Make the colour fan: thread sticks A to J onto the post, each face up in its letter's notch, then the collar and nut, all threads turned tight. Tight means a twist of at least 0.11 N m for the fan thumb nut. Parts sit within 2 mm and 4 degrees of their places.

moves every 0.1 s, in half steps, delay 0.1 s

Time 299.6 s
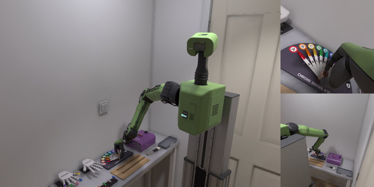C516 R464717592500600500420500560012t514528625i517564626m506544574r490541566e515608604

Rt488507500i511494500
Rt496508499i505493499
Rt503509499i498492498
Rt507509499i495491498
Rt508505500
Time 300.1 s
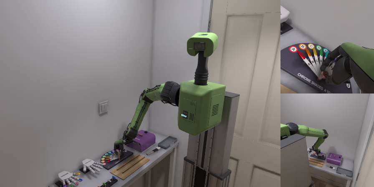C516 R464717592500600500420500561000t504537624i527555625m506544574r490541566e515608604

Ri497495499
Rt507504499i496496498
Rt508504499i496496498
Rt509504498i495496497
Rt509505498i495495498
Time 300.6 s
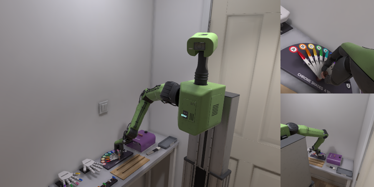C516 R464717592500600500420500560001t506535624i523557625m506544574r490541566e515608604

Rt510506498i495495498
Rt509507498i496494498
Rt509508498
Rt504500500i498501500
Rt503497500i499504500
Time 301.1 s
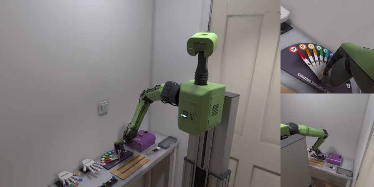C516 R464717592500600500420500560006t514531625i516560626m506544574r490541566e515608604

Rt502495500i499505500
Rt499496500i501504500
Rt493499500i506502500
Rt488503500i511498500
Rt487507500i512494500
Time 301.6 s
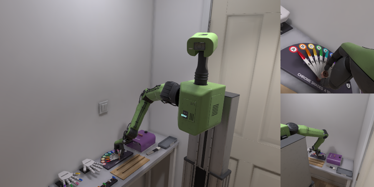C516 R464717592500600500420500560012t511527625i519564626m506544574r490541566e515608604

Rt492507500i507493500
Rt500508499i501492499
Rt506509499i496491498
Rt508509499i495491498
Rt507504500i496495499
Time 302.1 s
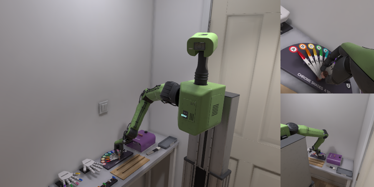C516 R464717592500600500420500561000t504537624i527555625m506544574r490541566e515608604

Rt507504499
Rt507504499i496496498
Rt508504498i495496497
Rt509504498i495496497
Rt510505498i495495497
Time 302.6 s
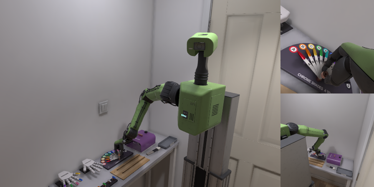C516 R464717592500600500420500560002t507534624i521558625m506544574r490541566e515608604

R502500499t510507498i496494498
Rt509508498
Ri499493498
Rt503498500i498502500
Rt502495500i499505500
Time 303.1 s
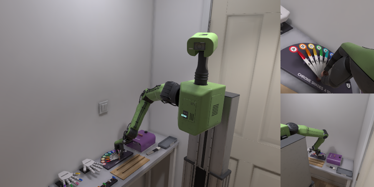C516 R464717592500600500420500561005t515532624i516560626m506544574r490541566e515608604

hold
Rt496497500i504503500
Rt489501500i509499500
Rt486505500i512495500
Rt489507500i509493500
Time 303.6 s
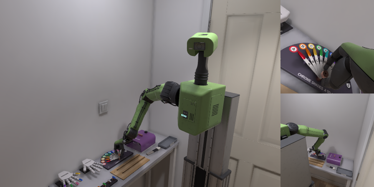C516 R464717592500600500420500561009t506529625i524562626m506544574r490541566e515608604

Rt497508499i503493499
Rt504509499i498492498
Rt507509499i495491498
Rt508505500i496494499
hold
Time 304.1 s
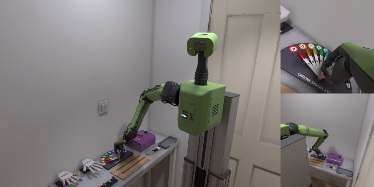C516 R464717592500600500420500561000t504537624i526555626m506544574r490541566e515608604

Rt507504499i496495498
Rt508504499i496496498
Rt509504498i495496497
Rt510505498i495495497
Rt510506498i495494497
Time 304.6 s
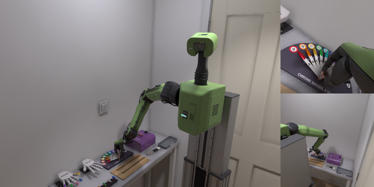C516 R464717592500600500420500560002t507534624i521558626m506544574r490541566e515608604

Rt509507498i496493498
Rt508508498
Rt504499500i499501500
Rt502496500i499504500
Rt501495500i499505500
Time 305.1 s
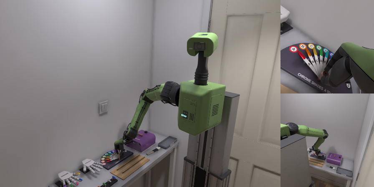C516 R464717592500600500420500561006t515531625i516561626m506544574r490541566e515608604

Rt498497500i502504500
Rt492500500i507501500
Rt487504500i511497500
Rt487506500i511494500
Rt494507499i506493499
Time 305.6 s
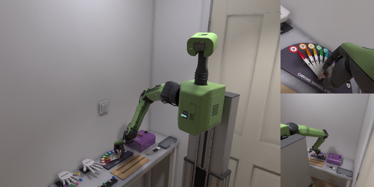C516 R464717592500600500420500561009t505530625i524563626m506544574r490541566e515608604

Rt501508499i500492499
Rt507509499i496491498
Rt507508499i495492498
Rt507504500i496495499
hold
